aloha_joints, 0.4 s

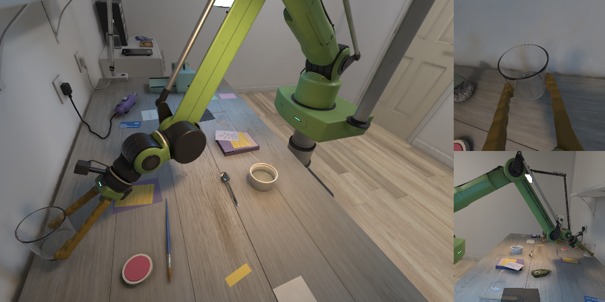R joints -21 58 143 -1 33 1, 988 369 35, 78 30 -56, 36 -93 0, 73. Torso joints 218. Camera 751 698 490, -31 -72 -62, -94 33 8
[-0.375, 1.018, 2.499, -0.020, 0.574, 0.017, 0.76, 0.218]

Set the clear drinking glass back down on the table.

[-0.375, 1.033, 2.509, -0.020, 0.573, 0.016, 0.66, 0.218]
